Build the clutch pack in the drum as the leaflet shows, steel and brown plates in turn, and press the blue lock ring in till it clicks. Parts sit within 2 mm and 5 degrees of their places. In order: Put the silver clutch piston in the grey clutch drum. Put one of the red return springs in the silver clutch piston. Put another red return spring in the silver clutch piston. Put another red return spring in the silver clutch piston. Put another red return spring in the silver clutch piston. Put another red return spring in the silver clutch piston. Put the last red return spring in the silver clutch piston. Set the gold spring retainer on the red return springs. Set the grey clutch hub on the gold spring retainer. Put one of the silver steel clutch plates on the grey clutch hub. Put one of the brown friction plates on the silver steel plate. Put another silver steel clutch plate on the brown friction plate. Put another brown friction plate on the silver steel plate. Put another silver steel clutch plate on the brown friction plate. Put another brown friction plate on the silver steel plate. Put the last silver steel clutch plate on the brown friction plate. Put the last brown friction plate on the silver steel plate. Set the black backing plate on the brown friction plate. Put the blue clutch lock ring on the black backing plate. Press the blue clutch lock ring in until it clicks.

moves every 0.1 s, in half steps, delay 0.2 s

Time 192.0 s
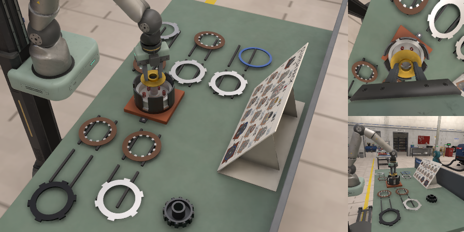C547 R478765540500600500596500529039e410654569

R501514502
R501516502
R500518500
R499528498
R500542500
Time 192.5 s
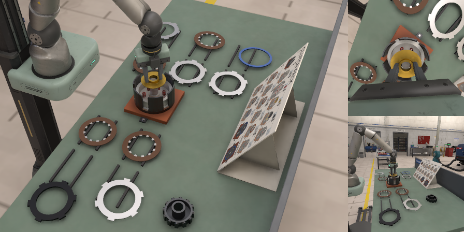C547 R478767540500600500596500529039e411654568

R500544500
R500538500
R500528500
R500520500
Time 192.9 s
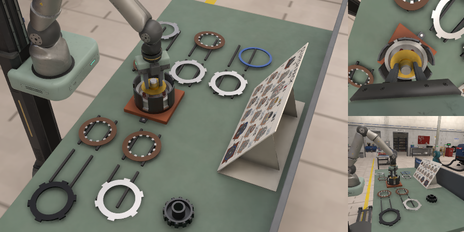C547 R478775540500600500596500529039e416657566

R500512500
R500508500500500500510
R500504500500500500509
hold
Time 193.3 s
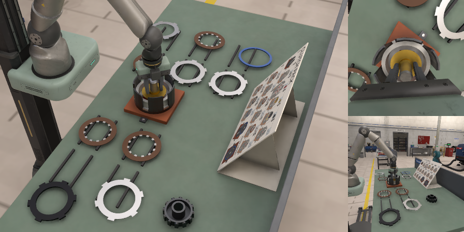C547 R478780540500600500596500529039e419658565

hold
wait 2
R500484500
R500464500
R500440497499500498500
